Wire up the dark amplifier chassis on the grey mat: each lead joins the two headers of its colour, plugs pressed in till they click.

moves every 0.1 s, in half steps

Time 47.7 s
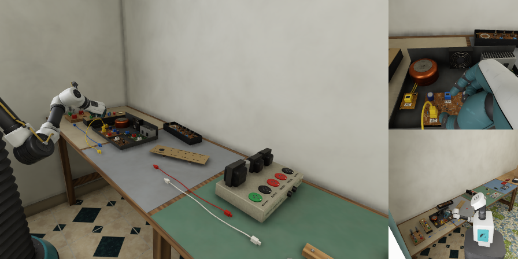C522 R370605540478579557589493544017t516524625i515570625m507543574r490540566l479539560e356604428

hold
hold
hold
hold
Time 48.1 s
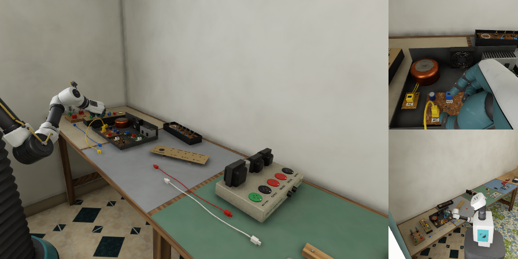C522 R369605540478579557589493544017t516524625i515570625m507543574r490540566l479539560e355605429

hold
hold
R497496499497500499500
R502498487490496495500
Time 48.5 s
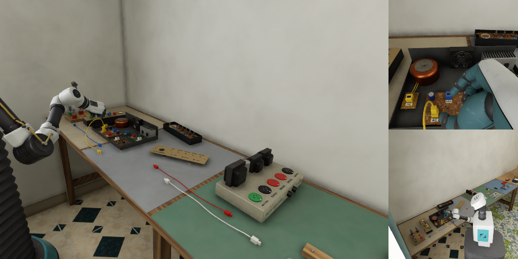C522 R369605540478579557589493544017t516524625i515570625m507543574r490540566l479539560e355605429

R508502472481494492500
R515506453466490486500
R517508442458488480500
R518508438452486475500
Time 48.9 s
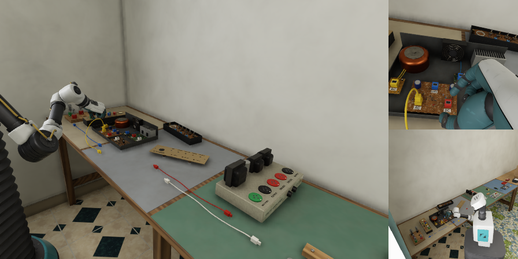C522 R372607532483590539586494551017t516524625i515570625m507543574r490540566l479539560e362600427

R518510438452486475500
R518510438452486473500
R520512437454488473500
R517514436455488470500
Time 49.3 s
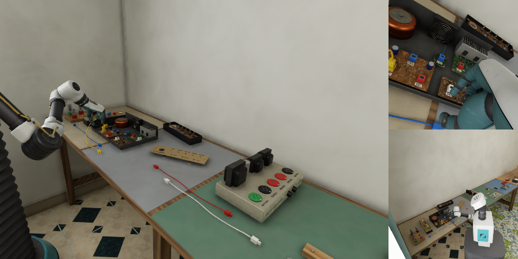C522 R377610518498600508580497560017t516524625i515570625m507543574r490540566l479539560e364599428

R515514436455488470500
R515514436456488468500
R518516438458488467500
R516522438461488468500
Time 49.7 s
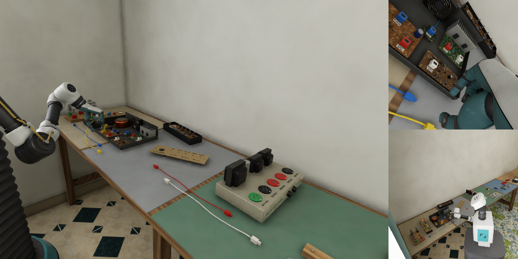C522 R382613505520596480574499567017t516524625i515570625m507543574r490540566l479539560e357604427

R514526445466490471500
R509536462474494479500
R504542480486496488500
R500530494
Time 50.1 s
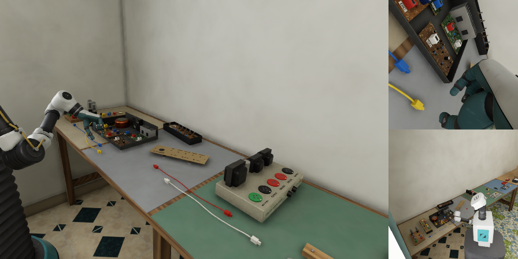C522 R385618496534587465571500570017t516524625i515570625m507543574r490540566l479539560e349608423

hold
hold
hold
R496510501493500492500t500503499i501499500
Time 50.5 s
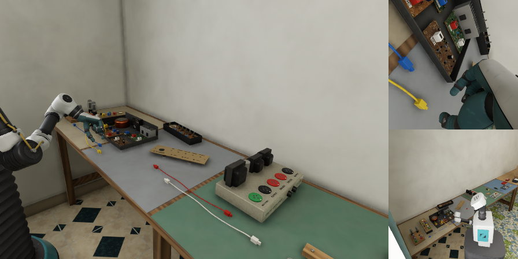C522 R385621496536586465571500571017t516524625i515570625m507543574r490540566l479539560e348608422

R494524502484500482500t500507498i501494499m500500499r500500499l500500499
R490542503472498471500t499502500i500499500m499500501r500500501
R490552503466496467500t500505499i500495499m500500499r500501499
R492558501467496469500t500509498i501491498m500500497r500500497l500500497
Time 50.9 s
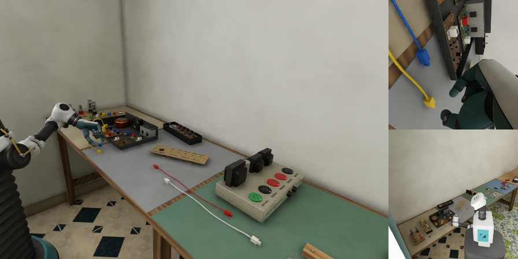C522 R384630496551570450570500572010t515530623i515565624m506543573r490540565l479539559e333613426

R497554499475498474500t500499500i500500501m500500501r500500501l500500501
R501544496484498484500t500503500i500497500m499500500r499500500l501500500
R503532495t500494502i499505502m500500502r500500502l500500502
R501514496t500496501m500501501
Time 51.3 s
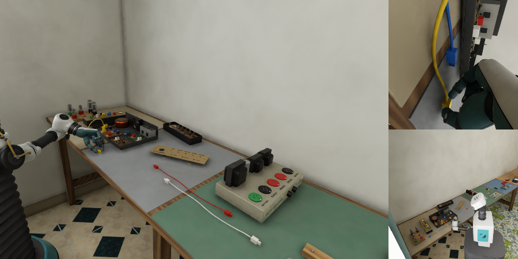C522 R385638495558560445569500573008t515531624i515564625m506543573r490540565l479539559e327615427

Rr500500501
hold
hold
Rt500505500i500493499
hold
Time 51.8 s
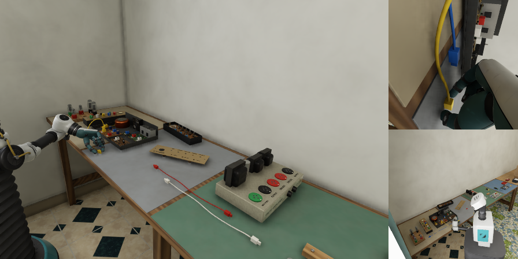C522 R385638495558560445569500573011t515528624i515565626m506544574r490540566l478539560e327615426

hold
Rt500504500i501496500
hold
Rt500503500i500497500
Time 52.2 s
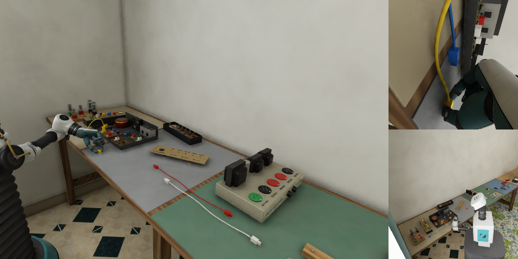C522 R385638495558560445569500573003t515534624i516559625m506544574r490540566l478539560e327615426

Rt500501499i500498499
Rt501506498i501493498m500500498r500500498l501500499
Rt500507498m500500497r500500497l501500497
Rt501505499i501495499m500500497
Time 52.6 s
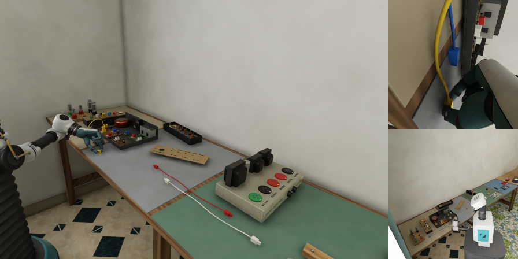C522 R385638495558560445569500573002t515534624i516557625m506544572r490540564l479539558e327615426

Rt500505499m500500497r500500497l500500497
Rm500500497r500500497l500500498
Rm500500497l500500498
Rm500500497r500501498l500501498
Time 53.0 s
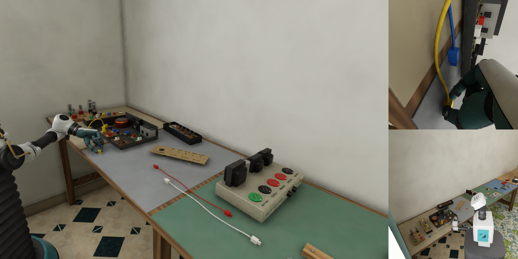C522 R385638495558560445569500573002t515534624i516558625m506544569r490540561l479540556e327615426

hold
Rm500500497r500501498l500501498
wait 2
Rt501505498r500501499
hold
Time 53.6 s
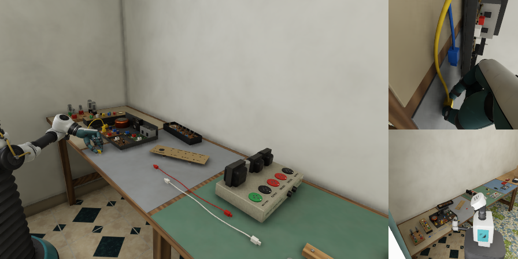C522 R385638495558560445569500573002t515534624i516558625m507544565r490541558l478541553e327615426

hold
R500498500t500503500i500498499
Rt500500501i500499500r500499500
Rt500498500i500502500
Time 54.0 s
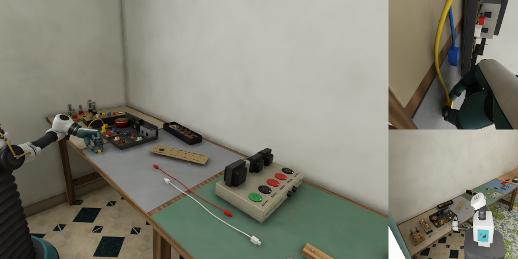C522 R385638495558560445569500573003t515533624i516558625m507544565r490542558l478541553e327615426

R498498501t500496500i500505500
Rt500490500i499512500m500500502r500500502l500500502
Rt500491500i499514500m500501504r500500504l500499504
Rt500495500i499513500m500500504
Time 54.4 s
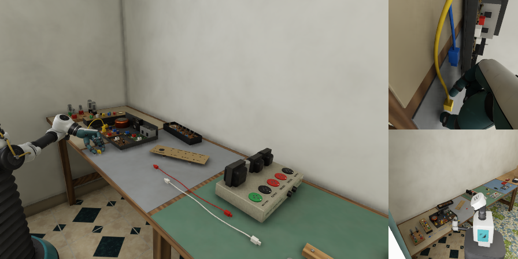C522 R385638495558560445569500573018t515524624i515570625m507545568r490541561l478540555e327615426

Rm500501504l500500503
Ri500501500m500499505r500500502l500500502
Ri500496500r500500502
Rm500499503
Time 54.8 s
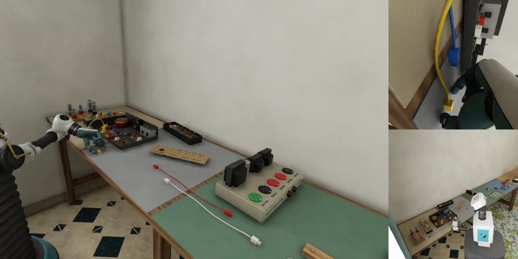C522 R385638495558560445569500573019t515524624i515573625m507544573r490541563l478540558e327615426

Rr500500502l501500501
hold
Rr500500502
R498488501l500499501
R498472501
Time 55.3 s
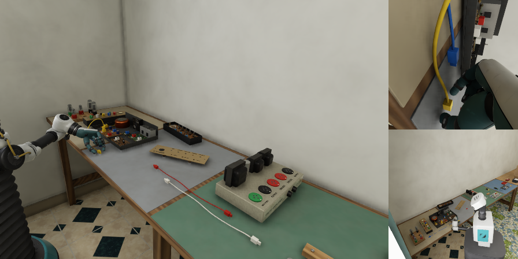C522 R385637495558560445569500573018t515524624i515570625m507544574r490541566l479539559e327615426

R498460501
R500460500
R500470500
R500482500
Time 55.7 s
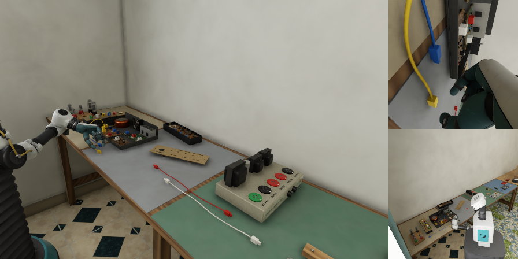C522 R385631495558561445569500573018t515524624i515570625m507544574r490541566l478539560e328614427

hold
hold
hold
R497486499509500508500
R499474496518500517500
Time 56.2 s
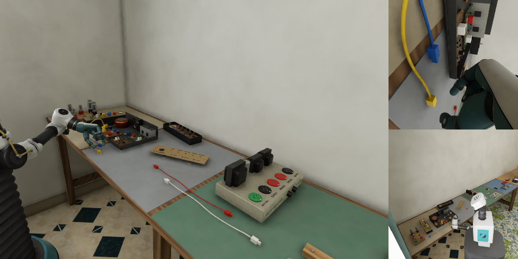C522 R385630495558561445569500573018t515524624i515570625m507544574r490541566l478539560e329614427

R502458493530500528500
R504454492534500535500
R503456495533500531500
R499468496524500524500
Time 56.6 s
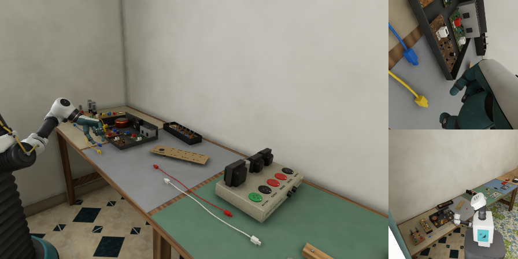C522 R386624494544580459569499573018t515524624i515570625m507544574r490541566l478539560e344610421

R497482499512500513500
hold
hold
hold
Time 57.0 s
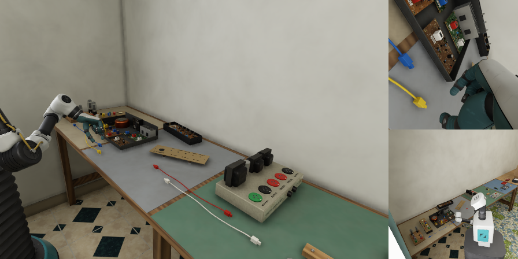C522 R385621494537587466569499573018t515524624i515570625m507544574r490541566l478539560e350607419

hold
R496510501491500492500t500502500i500499500
R492524502482498483500t501507499i501494499m500500499r500500499l501500499
R489542506473498473500t500502500i500499500m500500501r500499500l501500500
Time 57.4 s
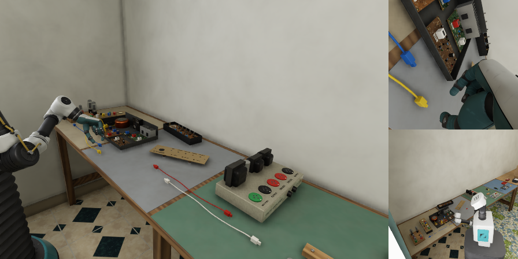C522 R385624494541583462569500573015t515526624i515569625m507544574r490541566l479539559e344610421

R488552508466498467500t501507499i501494499m500500499r500500499l500500499
R491558505469496468500t499500500i500501500m500500501r500500501l500500501
R494554502475496474500t500505499i500495499m500500499r500500499l500500499
R501542496486498483500t500499500i500501500m500500501r500500501l500500501
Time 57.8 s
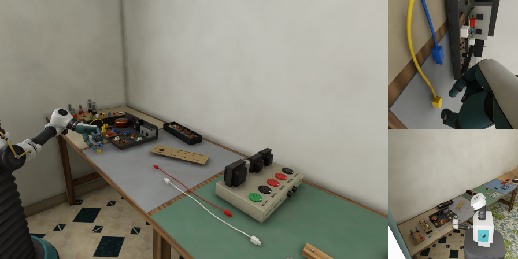C522 R384634495557563448567501574010t515530624i516566624m507543574r490540566l479539559e328615425

R503530495t500505499i500495499m500500499r500500499l500500499
R503516495t500497501i499504501m500500501r500500501l500500501
Rt500502500i500499500m499500500r500500499l500500499
Rt500495501i499502501m499500501r500500501l500500501
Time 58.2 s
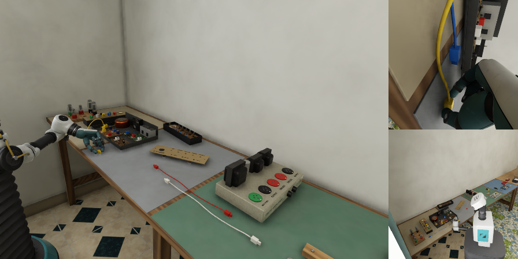C522 R385638494559560447567500574009t515531624i515566625m507543574r490540566l479539559e327615425

hold
Rt500495501
Rt500504500i500496500
R498496501
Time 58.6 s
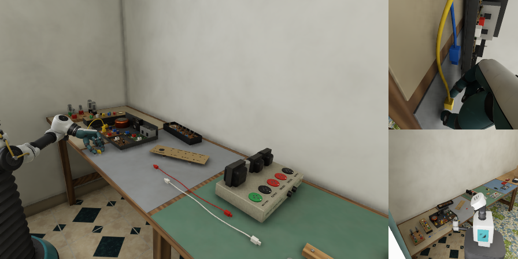C522 R385638494559560447567500574012t515528624i515566625m506543574r490540566l478539560e327615425

Ri500496500
Rt500504500i500496500
Rt500503500i500496500
Rt500503500i500495500
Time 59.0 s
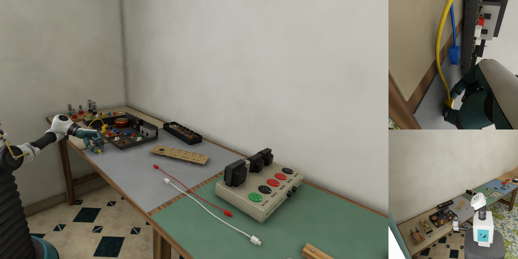C522 R385638494559560447567500574003t515534624i516560625m506543574r490540566l478539560e327615425

Rt500504500i500495500
Rt501503499i501497499r500500499
Rt501508497i501492497m500500498r500500498l501501498
Rt501513495i502487495m501500497r500500497
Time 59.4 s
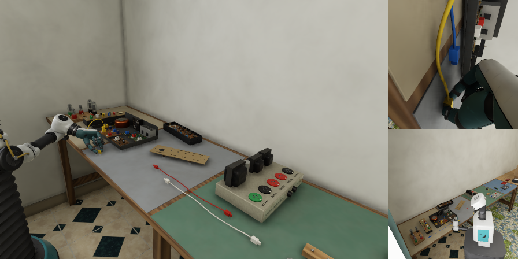C522 R385638494559560447567500574001t515535624i516558625m506543574r490540566l479539560e327615425

Rt501513495i502487495r500500497l501500497
Rt501514496i502487495m500500497r500500497l500500497
Rm500500497r500500497
Rt501509498i501491497m500500497r500500497l500500498
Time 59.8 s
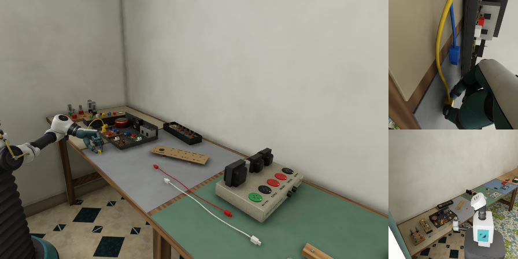C522 R385638494559560447567500574000t515536624i516558625m506544570r491540562l479540556e327615425

Rt501505498i501495498m500500497r500500497l500501498
Rm500500497l500501498
Rt501506498m500500497r499501498l500501498
Rm500501498
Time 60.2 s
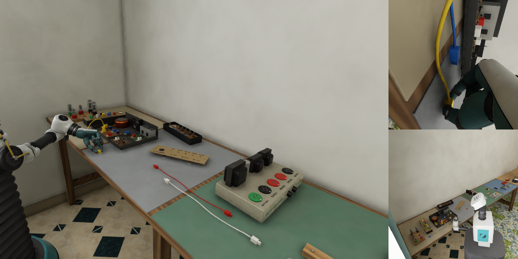C522 R385638494559560447567500574001t515535624i516558625m507544566r490541559l479541553e327615425

hold
hold
hold
R498470501
R497444505501500502500
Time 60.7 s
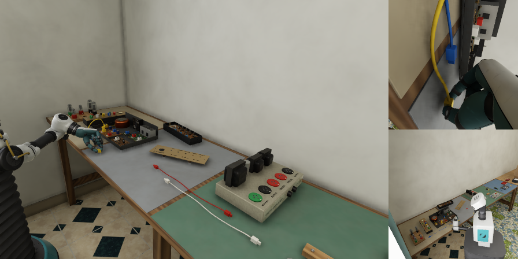C522 R385635494559560447567500574001t515536624i516558625m507545565r490541558l478541553e327615425

R493422532512500513500
R489418558522502524500
R486422580532504534500i501494498r500501500
R482432590536504539500
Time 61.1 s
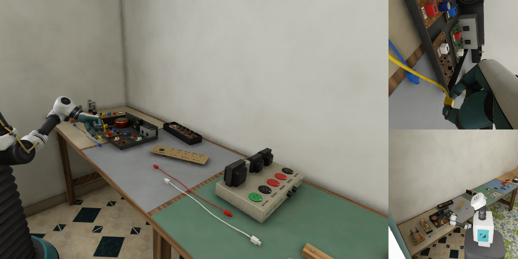C522 R382621506546577457568500573001t515535624i516558625m507545565r490541558l478541553e331614435

R483440591538504540500
R482444590537504538500i500495499
R484448589537504538500
R482450590540504540500
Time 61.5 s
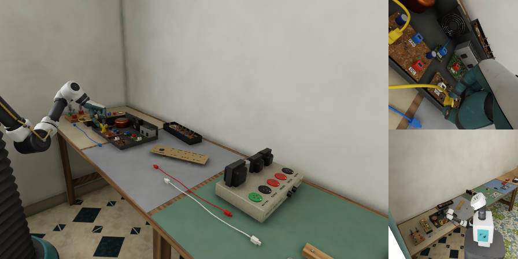C522 R378612525522595477570501572001t515536624i516559625m507545565r490542558l478541553e338608451

R484456589540504540500i501493498
R484462587539504538500t501508498i501491497m500500499r500501499l500500499
R484470587539504538500t502509498i502490497m500500498r500501498l500501499
R484476587541504537500t502511497i502489496
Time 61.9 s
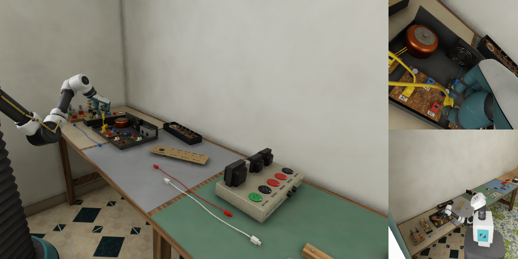C522 R374606544495600503572501570001t515536624i516558625m507545564r490543557l478541552e345603460

R484488587541504537500t502512496i502488496l500501499
R484500589541504537500t502514495i502487495m500500499
R482514588541504537500
R483526585541504537500
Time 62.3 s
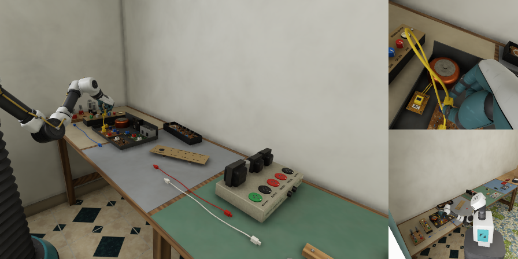C522 R370606562471591529573502568000t515536624i516558625m507545563r490543556l478542551e348600462

R486548567534502529500r500501499
R490568547525502519500
R494572521513502508500
R495560506
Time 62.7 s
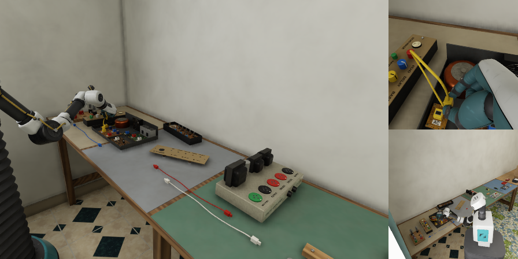C522 R368617571460582541573502568000t515537624i516558625m507545563r490543556l478542551e346602461

R497536497502500499500t502511496i502489496
Rt500507498i501492498
Rt500505498i500494498m500500501r500499501
R499498498l501499501
